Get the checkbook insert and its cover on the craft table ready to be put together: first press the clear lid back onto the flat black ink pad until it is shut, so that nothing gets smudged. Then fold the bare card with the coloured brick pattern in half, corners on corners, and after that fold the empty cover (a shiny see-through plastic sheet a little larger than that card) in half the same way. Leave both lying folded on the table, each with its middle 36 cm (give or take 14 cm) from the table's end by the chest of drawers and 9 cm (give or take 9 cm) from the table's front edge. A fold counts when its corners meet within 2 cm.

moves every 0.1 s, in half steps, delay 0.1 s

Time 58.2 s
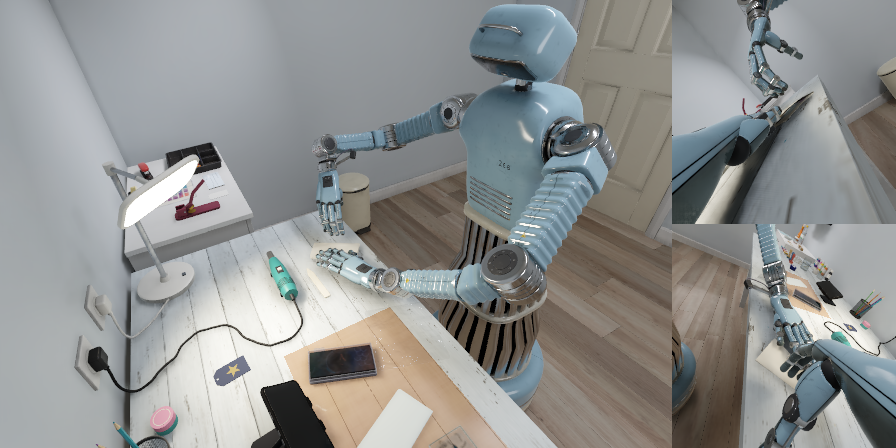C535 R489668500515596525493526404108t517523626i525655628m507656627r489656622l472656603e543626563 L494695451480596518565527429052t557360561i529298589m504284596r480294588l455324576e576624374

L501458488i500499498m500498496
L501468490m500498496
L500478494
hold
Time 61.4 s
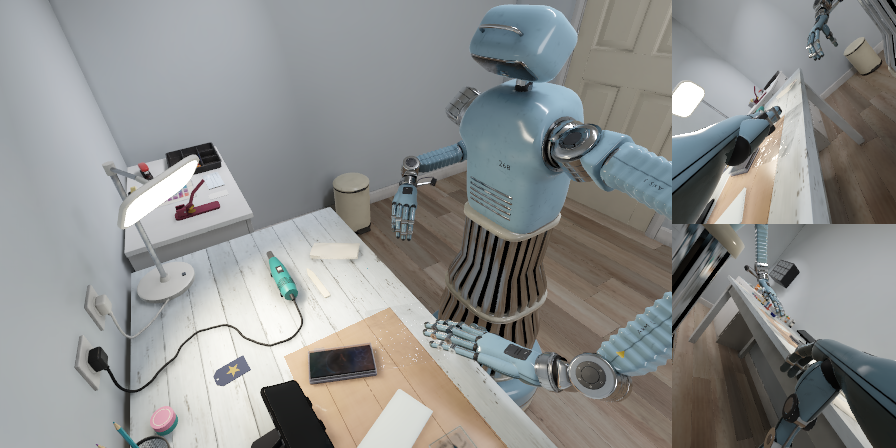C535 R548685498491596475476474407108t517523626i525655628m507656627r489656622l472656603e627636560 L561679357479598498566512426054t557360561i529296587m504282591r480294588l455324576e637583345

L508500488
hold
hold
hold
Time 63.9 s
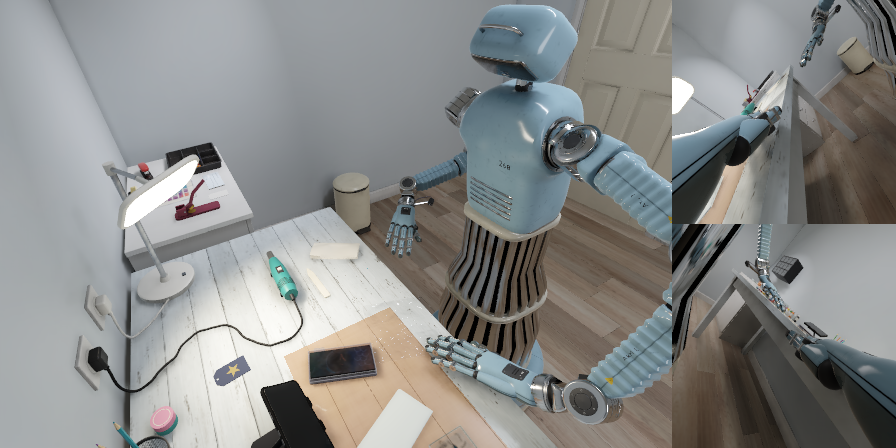C535 R546705495491596475476474407054t557641561i529704587m505718592r481706588l455675577e623645554 L561694359479598498563512423055t557360561i529295585m504282590r480294588l455324576e631594344

Rt501500500 L469500558498516499500i501502503e469502499
L471502558498516499500i501502503
L471502558498516499500m501501502
L471502556498516499500i501502503
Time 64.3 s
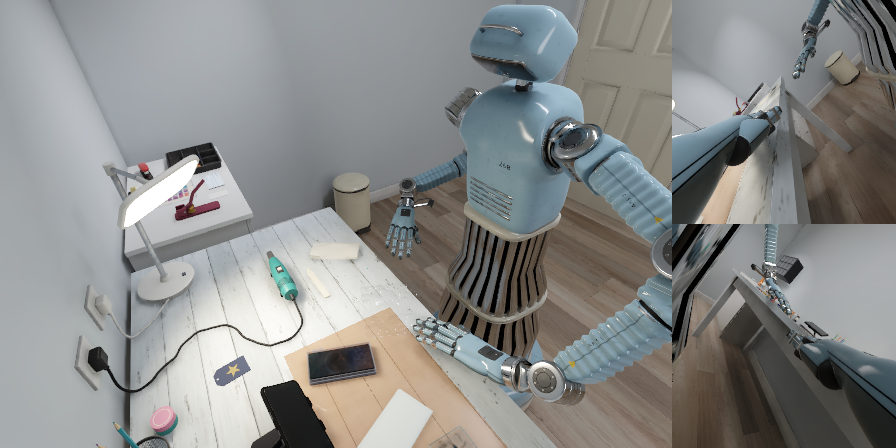C535 R546706495491596475476474407054t557641561i529704587m505718592r481706588l455675577e622645553 L554694372479598501553512416055t557360561i529295586m504282591r480294588l455324576e624595344

L470502556496516499500i501502504
L469502558497516497500
L470502556499516498500
L472502554498516499500
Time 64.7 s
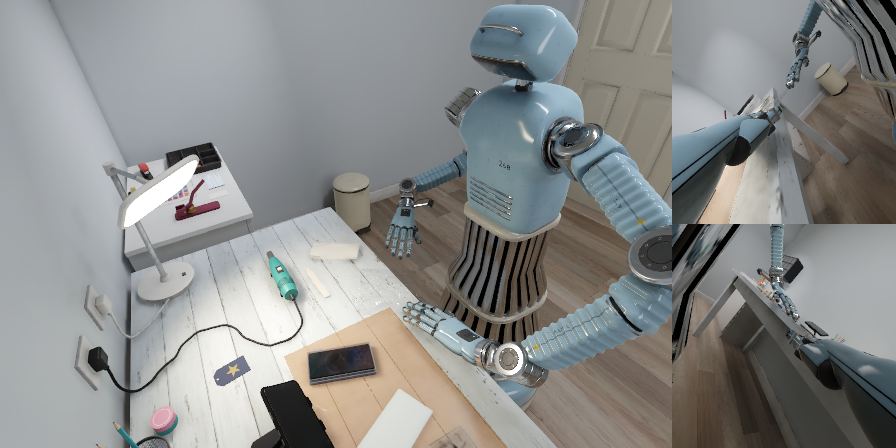C535 R546706495491596475476474407054t557640561i529704587m505718592r481706588l455675577e622645553 L548693384479598503543512410055t557360561i529295586m505282591r480294588l455324576e616597345

L477500543496512499500
L486498527496506499500
L492490512498504499500
L499480504
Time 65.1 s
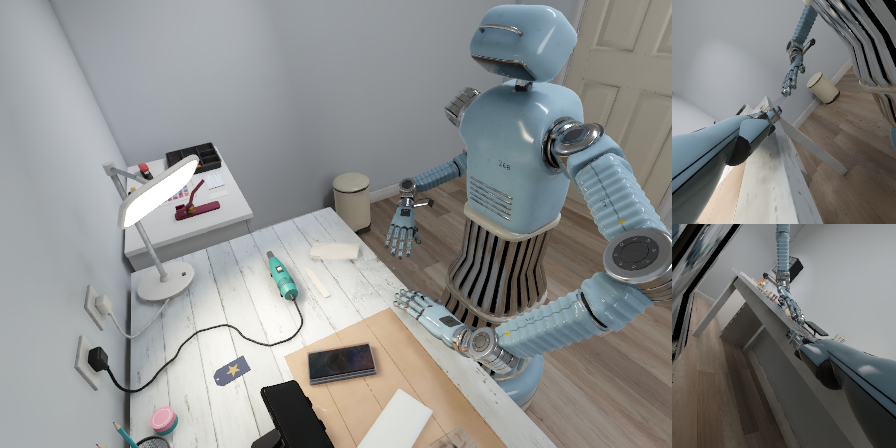C535 R546706495491596475476474407054t557640561i529704587m505718592r481706588l455675577e622645553 L543693393480598505535512407054t557360561i530296587m505282592r480294588l455324576e609598346

L493478502501500498500m500500499
L482488505505500497500i499499498
L459504511514502494500
L436514519522502490500
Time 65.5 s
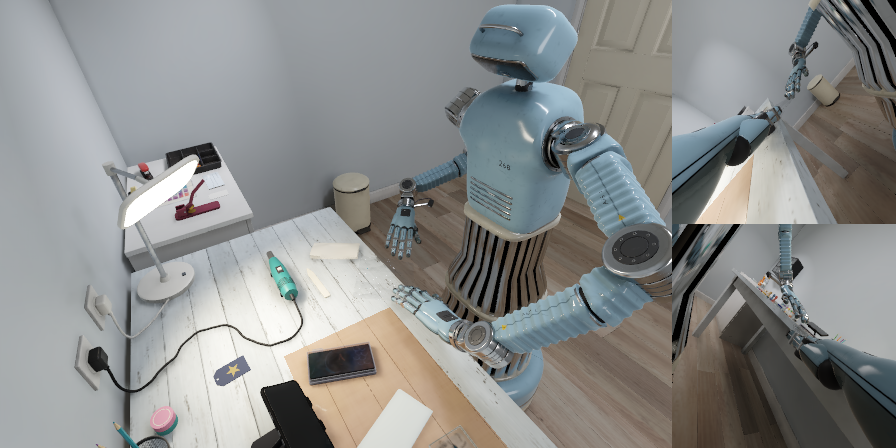C535 R546706495491596475476474407054t557640561i529704587m505718592r481706588l455675577e622645553 L541690395481598507534513407053t557360561i530297589m505283592r480294588l455324576e608596346

L434518521524502490500
L448518516517500492500
L470522510509500496500
R500500500 L488526505
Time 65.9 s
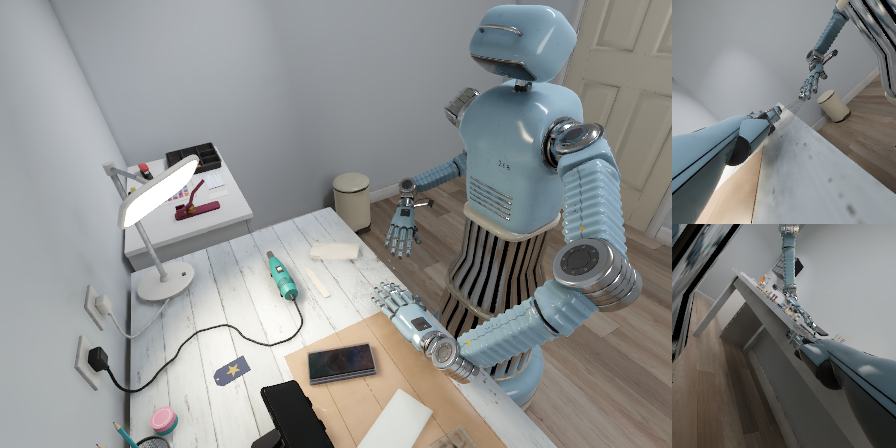C535 R546706495491596475476474407054t557640561i529704587m505718592r481706588l455675577e622645553 L529693399488597522533525409054t557360561i529296587m505283592r480294588l455324576e594607353

L498526499
L501520498
L502514501
hold
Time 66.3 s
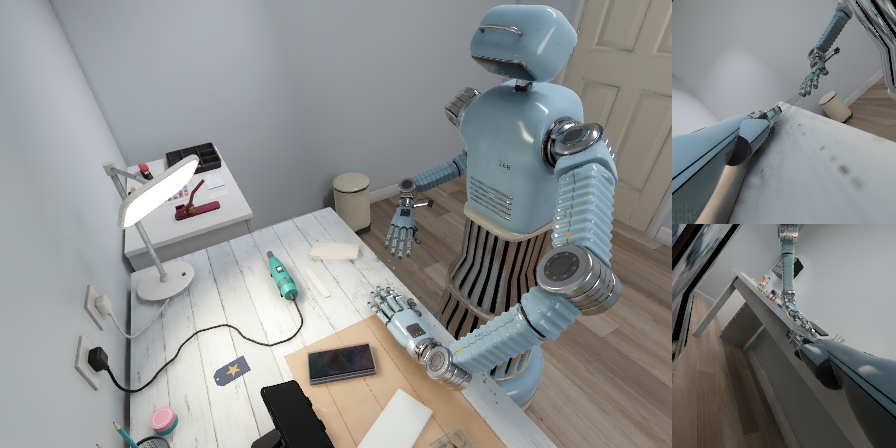C535 R546706495491596475476474407054t557640561i529704587m505718592r481706588l455675577e622645553 L527698400488596524533527410054t557360561i529296586m505282591r480294588l455324576e592612356

hold
Lm499501502
Lm499501503
R497498495 L500504500r500501501
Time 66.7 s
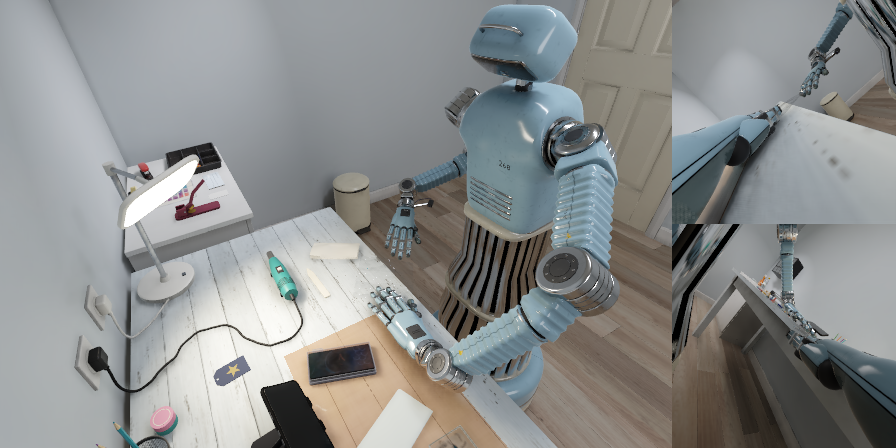C535 R546706495491596475476474407054t557640561i529704587m505718592r481706588l455675577e622645553 L527698400487596525534528410055t557360561i529295585m505282590r480293587l455324576e592613356

R492498483 L498504499497504497500i501501503
R487498467 L496504499497508497500m500501503
R480498455 L494504500496510499500i501502503
R480498455 L496504501496510499500m500502504r500501501
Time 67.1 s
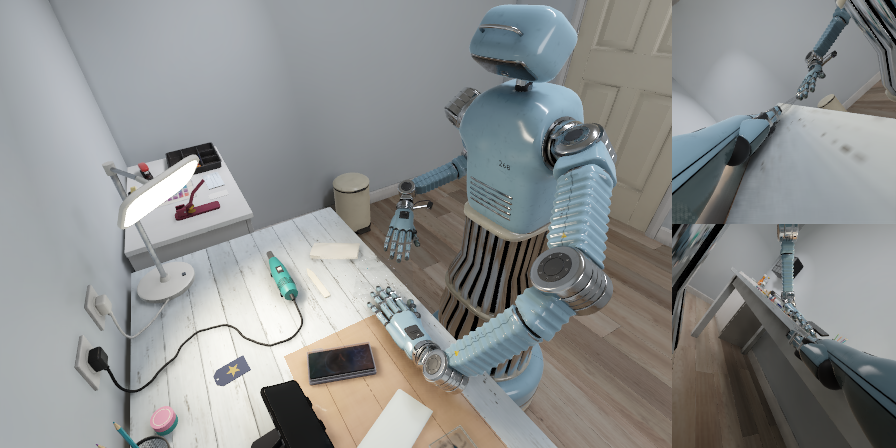C535 R544706490491596475476474406054t557640561i529704587m505718592r481706588l455675577e621646552 L526698400489596526530528409055t557360561i529295586m504281590r480294587l455324576e590613357

R484498462 L498504499496508499500i501502502m501500500
R490498476 L498506499i501502503
Lm501500500
Lm500501500
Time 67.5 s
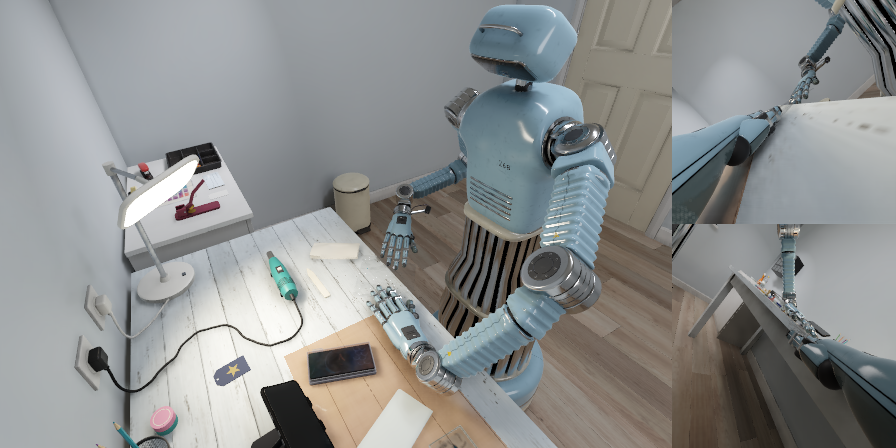C535 R541706483491597475476474406054t557641561i529704587m505718592r481706588l455675577e617650550 L525698400490596527526528408055t557360561i529295586m505281590r481294587l455324576e587615359

hold
R500500500 Lm500503503
R498494499 Li501502504
R496484501 L502504501m500502504
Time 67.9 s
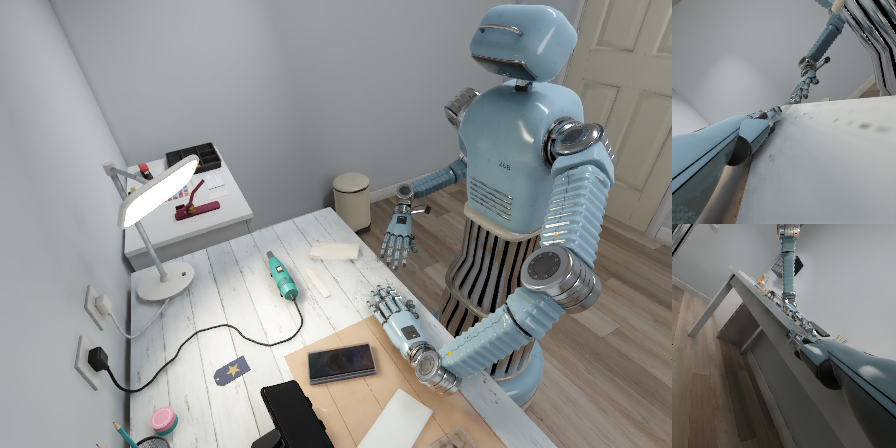C535 R541706483491596475476474407054t557640561i529704587m505718592r481706588l455675577e617650550 L525698400490596527526528408055t557360561i529295586m505282590r481294587l455324576e587615359

R490468499500498500500 Lm500502504
R484450498e488496511 Li500503504
R481440495e486498513
R479438488e479498515
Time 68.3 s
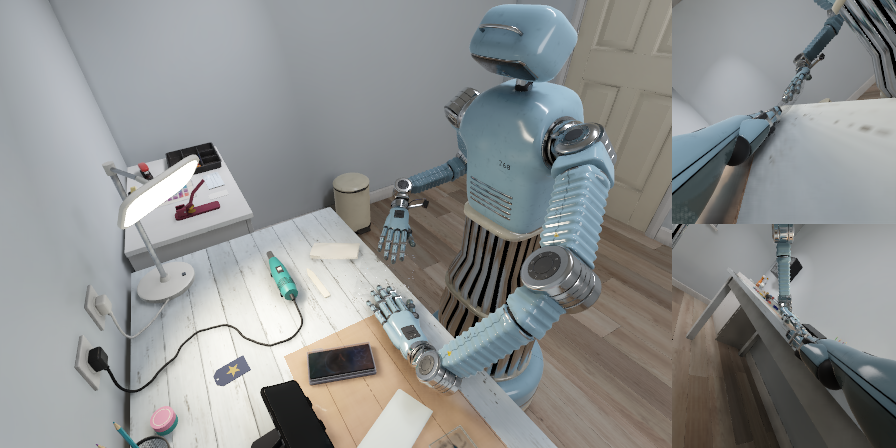C535 R538697483491596475477474406054t557640561i529704587m505718592r481706588l455675577e616649552 L525698400490596527526529408054t557360561i529296587m504282591r480294588l455324576e587615359

R479440479e474502511 Lr500499500
R479442471e472506504
R482448462e470512498 Li501502504
R486454454e467516491
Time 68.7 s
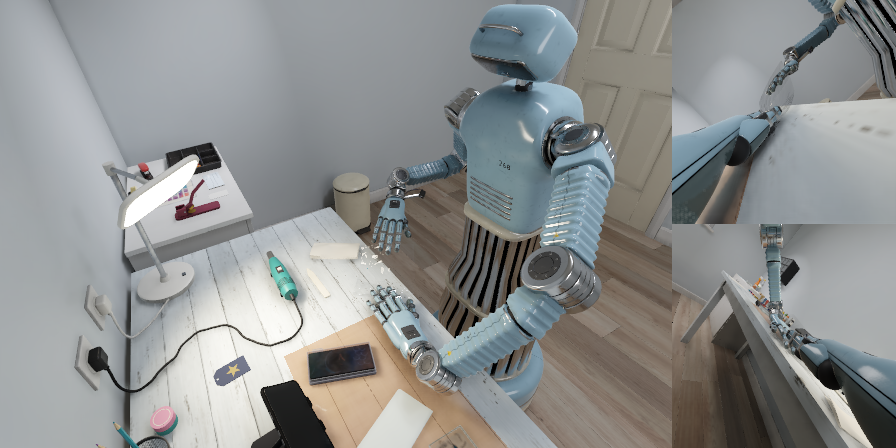C535 R533684478491597475477474406054t557641561i529704587m505718592r481706588l455675577e611649554 L525698400490596527526529408054t557360561i529296587m505282591r480293587l455324576e587615359

R486462446e465522484 Lr500500499
R486470440e462526474
R487482438e464526467 Lr500501500
R486494440e467526462
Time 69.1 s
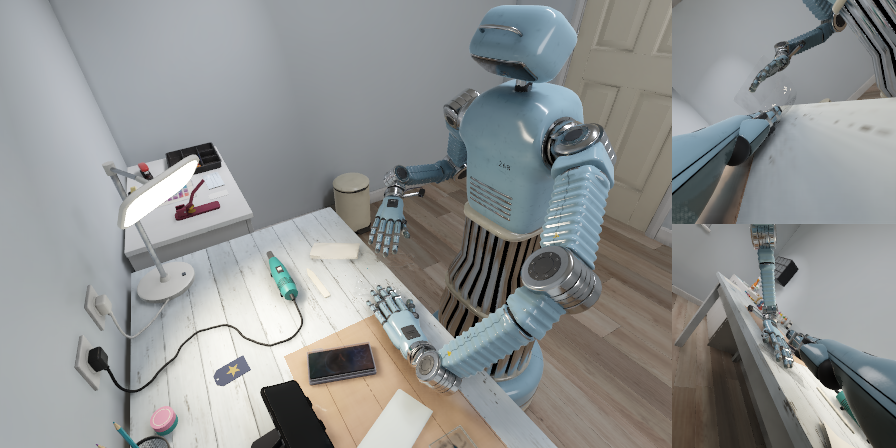C535 R530677466492597476477474406054t557641561i529704587m505718592r481706588l455675577e603654551 L525698400490596527526529408054t557360561i529296587m505282591r480294587l455324576e587615359

R486510446e474524459
R488524453e483520464 Lr500499500
R492534462e492514471 Lm500501504
R495544474e498510477
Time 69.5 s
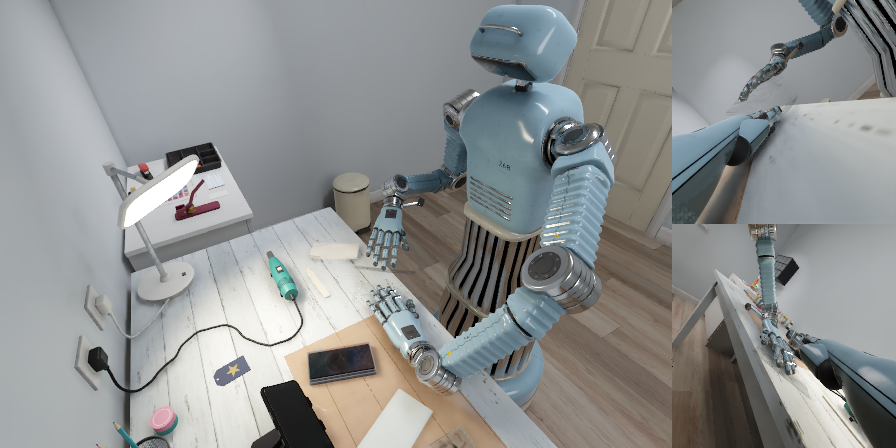C535 R527680454492597475477474406054t557641561i529704587m505718592r481706588l455675577e597659543 L525698400490596527526529408054t557360561i529296587m505282591r480293587l455324576e587615359

R496544484e502506484
R498532493e503502490 Lm499500500r500500499
R499516498e501500496 Lm500500499
R500506500e501500498 Lm500499498r500501500
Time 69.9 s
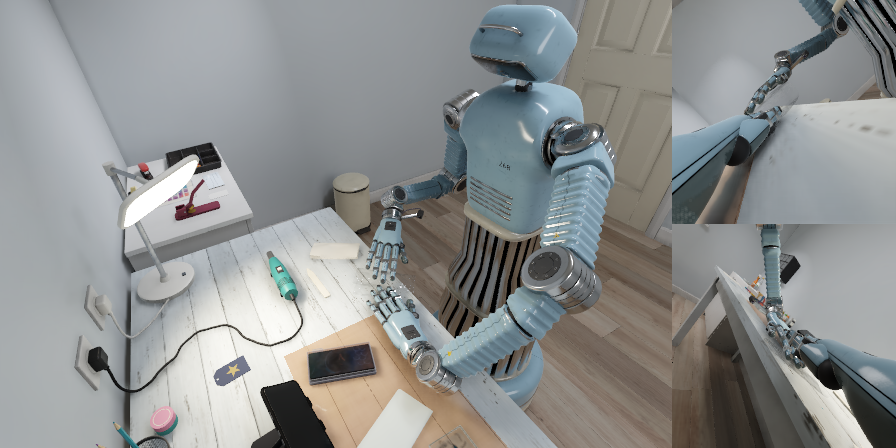C535 R527688451491596475477474406054t557641561i529704587m505718592r481706588l455675577e597661539 L525698400490596527526529408054t557360561i529296587m505282592r480294588l455324576e587615359

Re501500498 Li501502503
Lm499500498
R500500500 Lm499500497r500499500
Lm499500497
L501502498m499500497
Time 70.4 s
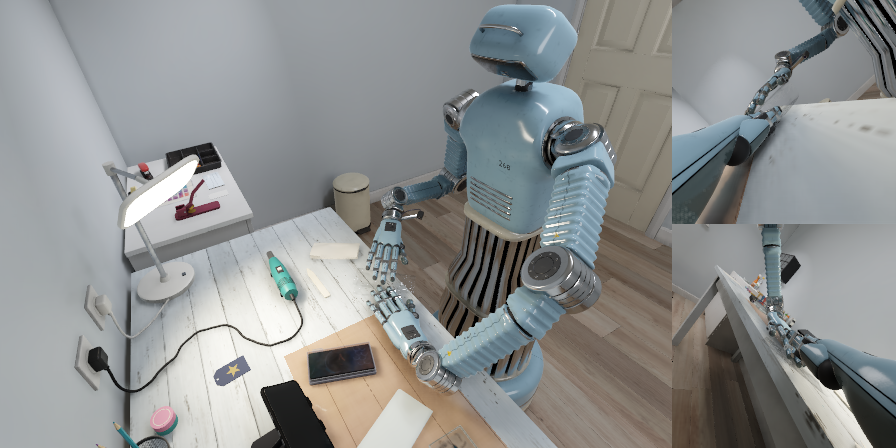C535 R527689451491596475477474406054t557641561i529704587m505718592r481706588l455675577e597661539 L525698400490596527526529408054t557360561i529296587m505282592r480294587l455324576e587615359

L501494498i500501503m499500496r500501500
L501488498m499499494r500501500
L502484499m500498494
L503484488i500500499m500500501e498480493
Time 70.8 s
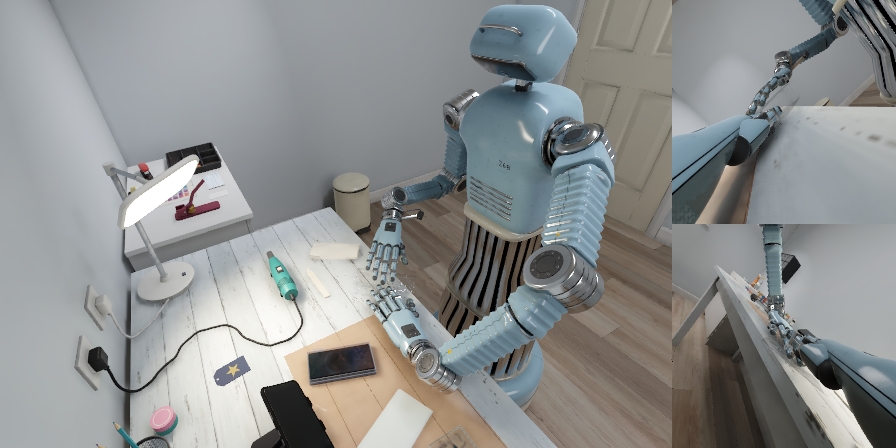C535 R527689451491596475477474406054t557641561i529704587m505718592r481706588l455675577e597661539 L525697400490596526526527408054t557360561i529297589m504282590r480294588l455324576e588613358

L505488468i500499498m501502505
R500504500 L507492446i500499497m501502505
R500508500 L511494432m500501502
R500516500 L515488442500492500500
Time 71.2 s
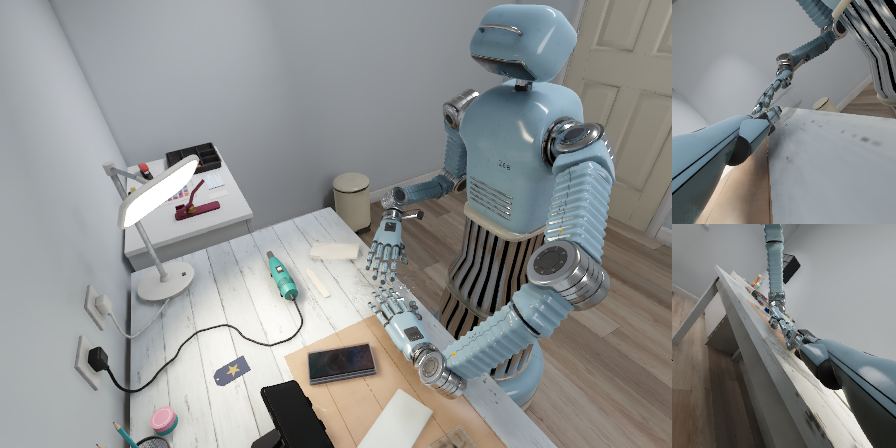C535 R527689451491596475477473406054t557641561i529704586m505718591r481706588l455675577e597661539 L527694393490596525526527407054t557360561i529296588m505283592r480294588l455324576e588610357

R500530500 L515476461500482500500
R502536501 L516466480500474500500m500499499
R502536501 L512462493500472500500
R491528502500496500500 L500468508500474500500
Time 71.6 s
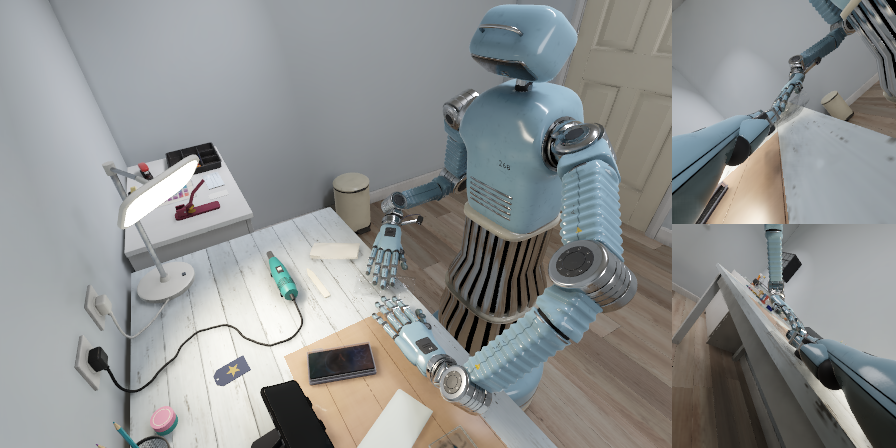C535 R527695451491596475477473406054t557641561i529704586m505718592r481706588l455675576e598661539 L530690384487596524537527411054t557360561i529296587m504282592r480294588l455324576e596606352

R475514501500490500500i500500501 L478476525500478500500
R460506501502486501500 L463486535500484500500
R450504500502482499500i500499502 L457494540502486501500
R446502499502480499500l500500501e415500490 L466504540502490501500
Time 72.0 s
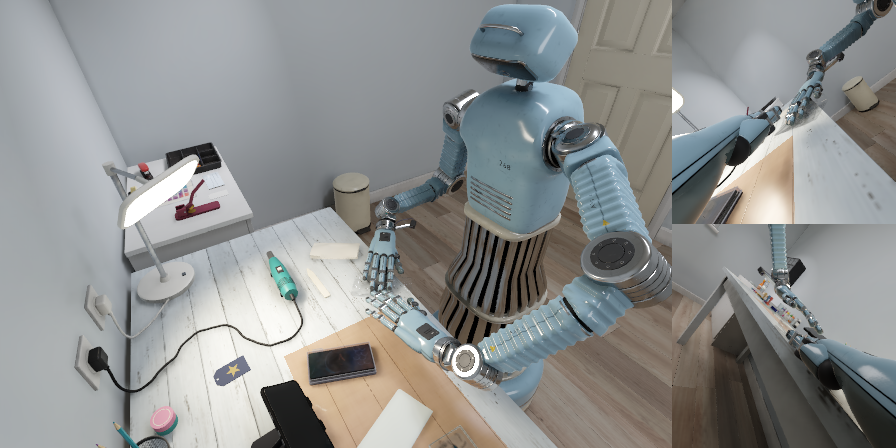C535 R522698451492596474484473405055t557640561i529705586m505718590r481706588l455676576e590661539 L526684388484597520552526419054t557360561i529296587m504282591r480294588l455324576e602600348

R444502499502480499500 L479518536
R450502500502484499500m499499502 L490530526499498502500
R460502501502488499500 L498538514
R475502499502492499500i499499502 L500540506
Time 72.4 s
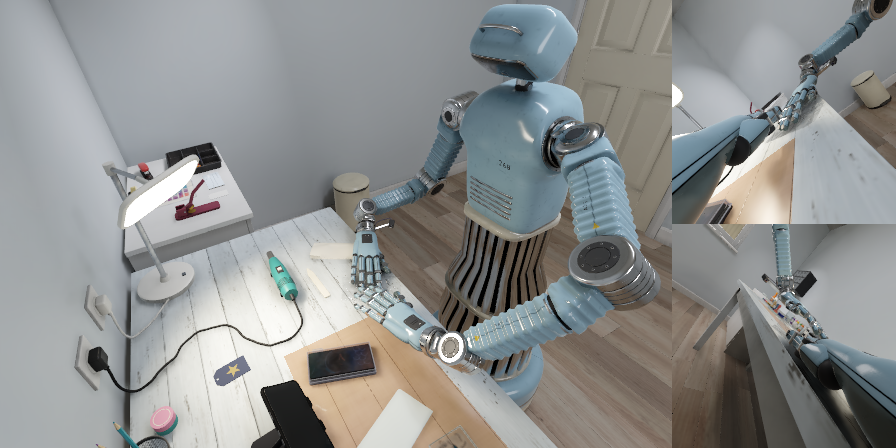C535 R511698451496596473498472404054t557641561i530705586m505718590r481706588l455676576e572661537 L520688395483596520556526421054t557360561i529296587m504282591r480294588l455324576e599604350

R488502499m499499502l500499501 L499540502
Ri499498502 L499538502
L502530501
L502518501
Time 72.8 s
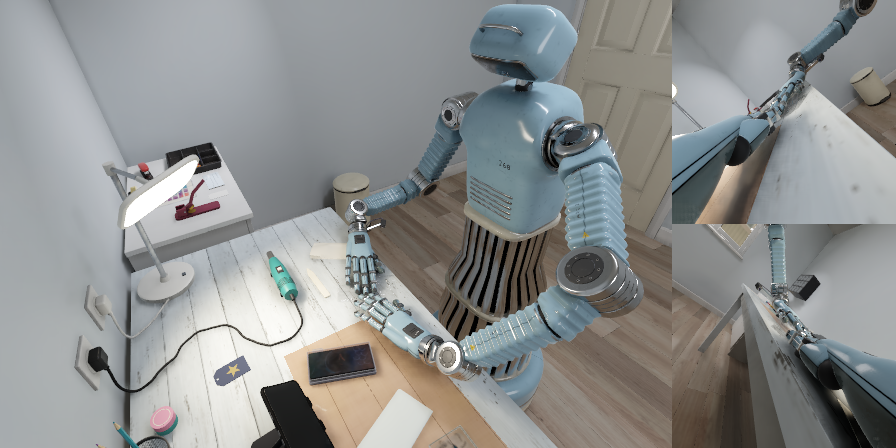C535 R507698450498596472502472404054t557641561i529704587m505718591r481706588l456675577e567660536 L520696396482596520556527421054t557360561i529296587m504282591r480294588l455324576e598611353

Ri500498503m499499502 L500510500
Ri500498504 Li500501503m500502502
Lm500502503
Li500502504
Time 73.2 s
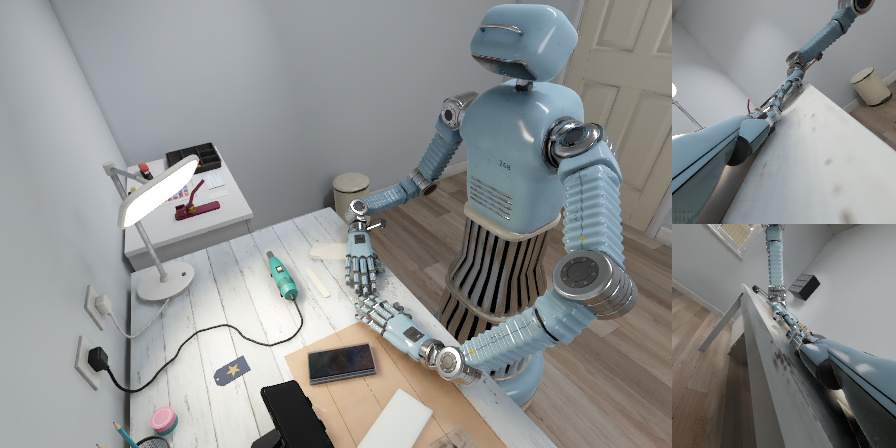C535 R507698450498596472501472404054t557640561i529704587m504718591r481706588l456675577e567660536 L520698396481596521556528422056t557360561i529294584m504281589r480294587l455324576e598613354

R502500501i500499502 Lm501502504
R502492501 Li500503505
R501478502504500499500m500499501 Lm501502504
R501460504506500500500m501500499 Lm500503504
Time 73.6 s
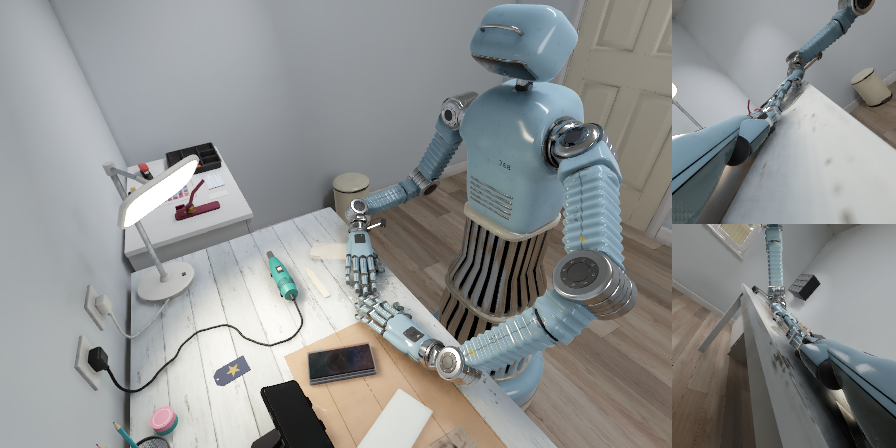C535 R508697450498596473501473404053t557641561i529703588m504717593r481706588l455675577e567660536 L520698396481596521555528422055t557360561i529295585m504281590r480294587l455324576e598613354

R500442506510500501500i500501500m501501498 Li499503505m500503504
R501430513516500501500i500501499 Lm500503504
R499424516523500500500i500501498
R501420519527500499500i500496505l500500499 Li500503505m501502504
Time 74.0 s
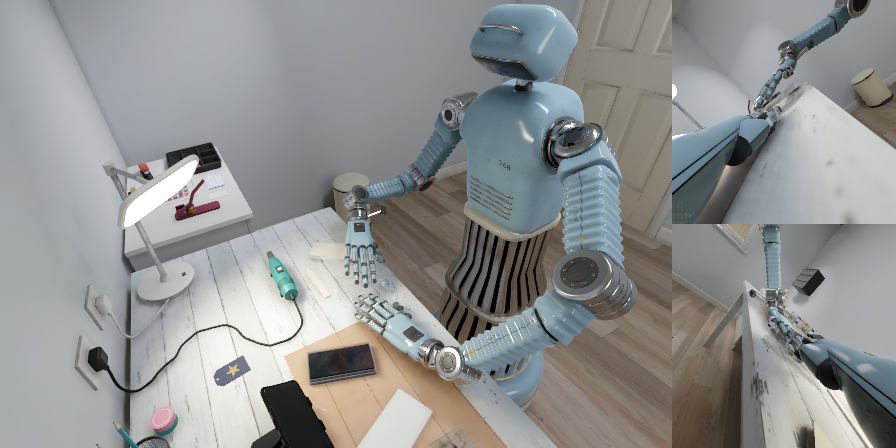C535 R508685453497598481501481402054t557640561i529704588m505718592r481706588l456675577e563657541 L520698396481596522555529422054t557360561i529295586m504282591r480294587l455324576e598613354

R501430519523500498500i500502496e452472515
R499450512516500501500
R498472506508500500500i501504492 Lm501502504
R499488504
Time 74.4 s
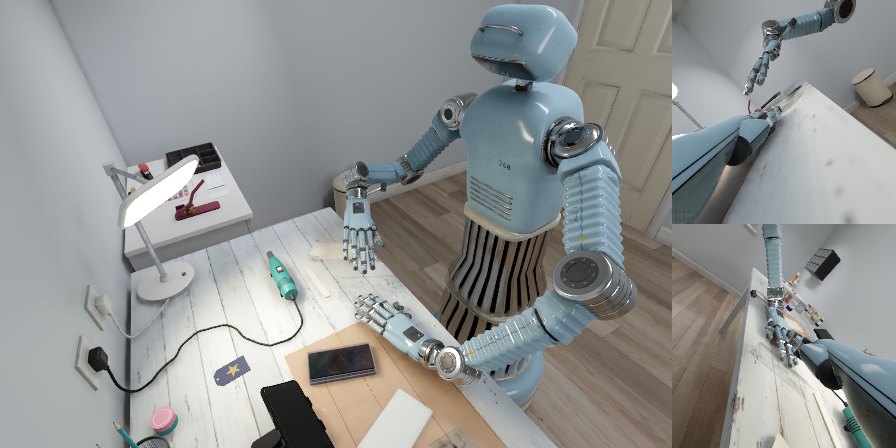C535 R508671457497600498501498400053t557640561i529702593m505718592r481706588l456675576e554650545 L520698396481596522555529422054t557360561i529295586m504282591r480294587l455324576e598613354

R499496502501500498500 Li499503505
hold
hold
Rt503498501i500500499 Li499503506
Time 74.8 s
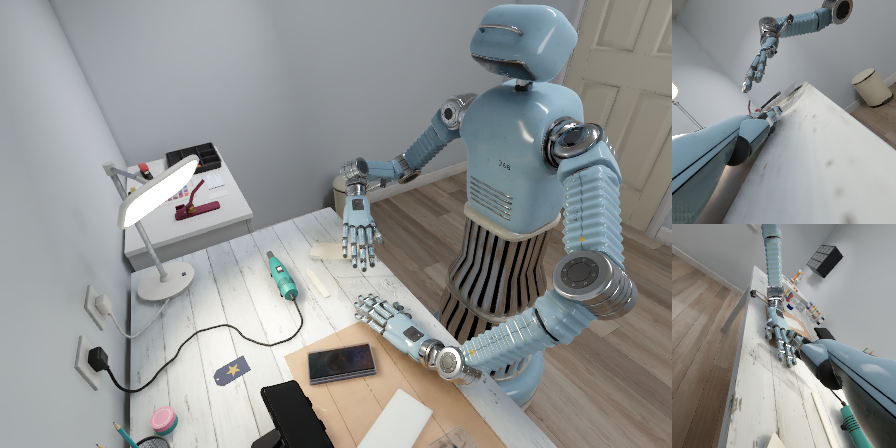C535 R507669457498600500501500400053t557641561i529701593m505718592r481706588l455675576e552650545 L520698396481596522555529422054t557360561i529296586m505282592r480294587l455324576e598613354

Rt519484513i499491511m500493510r500498504l500500501
Rt524457537i498479522m501473526r503491513l502498504
Rt503429556i497464526m502451532r506469527l508491516 Li499504505
Rt459411554i498469519m502452523r507457528l513485522
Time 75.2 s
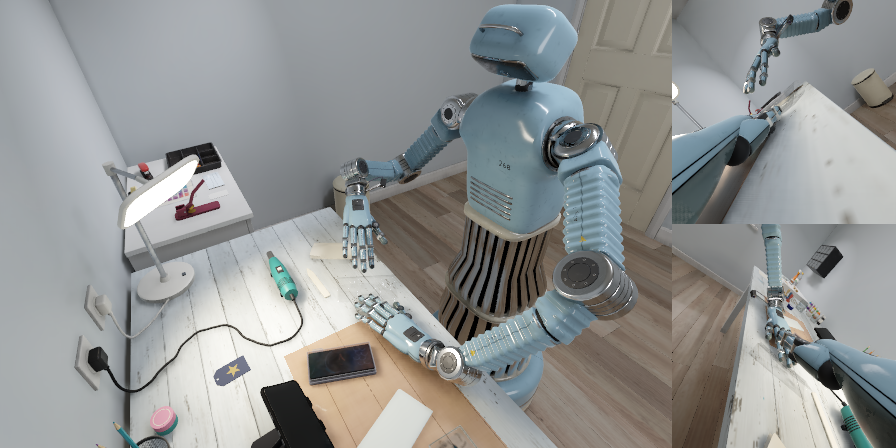C535 R507669457498600499501500400058t575625574i528691608m505708605r481703593l456675577e552650545 L520698396481596522555529422054t557360561i529295587m505282592r480294587l455324576e598613354

Rt439425532r505467518l513484520
Rt456454509i499490503m500486502l508490511
Rt481477497m500493500r501492502l504495505
R500500500t490491497l503498502
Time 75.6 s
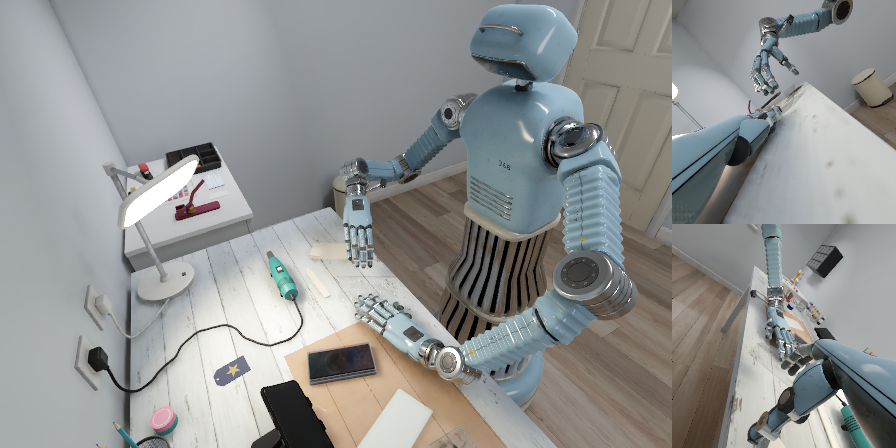C535 R508669457498600499501500400108t526532629i525659626m507660627r489661621l469658601e552650545 L520698396481596522555529422054t557360561i529296587m505282592r480294587l455324576e598613354

Li500503506
R504498495505500497500
R510494488512504493500
R514492479520506487500
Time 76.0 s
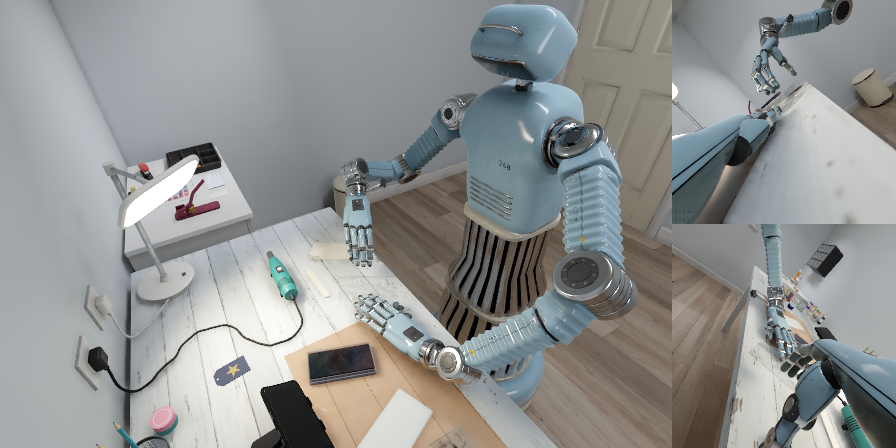C535 R508669457499600501501501400108t516524627i525655627m507655627r489656622l472656603e551649545 L520698396481596522555529422054t557360561i529296587m505282592r480294587l455324576e598613354

R518490474526508482500
R518492474526510482500
R514498479523508486500
R510516486515504492500
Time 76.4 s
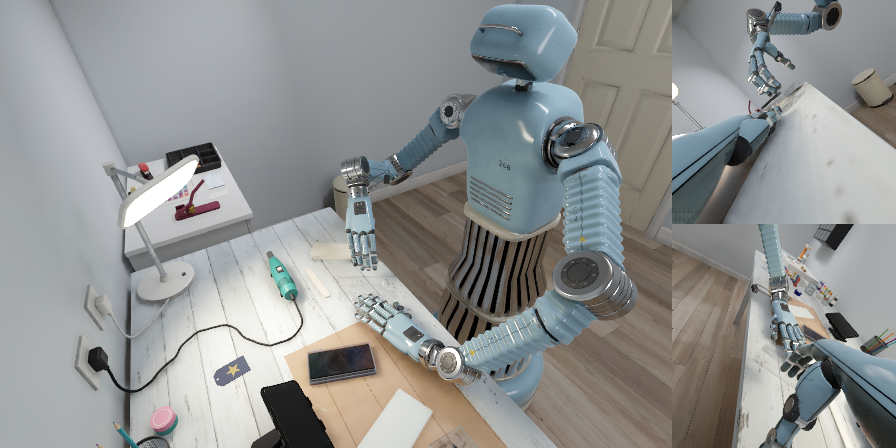C535 R512668453510598518496519402108t516524627i525655627m507655627r489656622l472656603e542647538 L520698396481596522555529422054t557360561i529296587m505282592r480294587l455324576e598613354

R504542493
R502554499
R499552502 Lm500501503
R499540502
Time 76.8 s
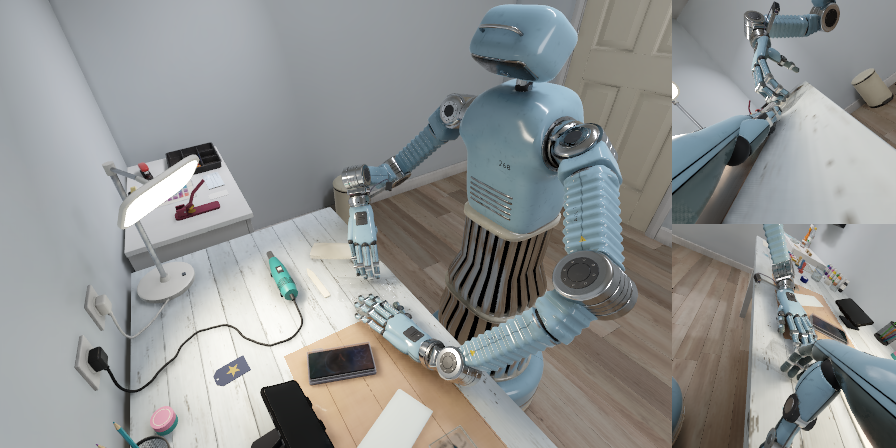C535 R514674451514596524495525403108t516524627i525655627m507654627r489656622l472656603e541648536 L520698396481596522555529422054t557360561i529296587m505282592r480294587l455324576e598613354

R500526500i500502500m499504501 Li500503505
R501506502i500503500m499505502r499503500 Lm500502502
R501476502i500504500m499506502r499504500e482494489 L500508500m500502501
R488460499t500499500i500504499m499506501r499504500 L501508498
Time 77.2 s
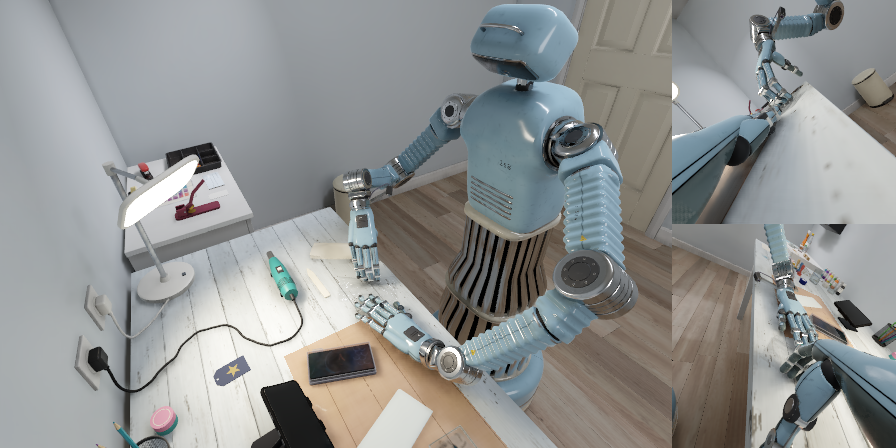C535 R514676452513597521494522403108t516524626i525653628m507652627r489654623l472656603e544649537 L520698396481596522556529422054t557360561i528296587m504282593r480294587l455324576e598614354

R469464499505500497500 Li501503504m500502502
R455484504i500500499 Lm500502501
R453504503i500499500m500500499r500499500 Li501502503m500502500
R466524503i500498500m500498499r500498500
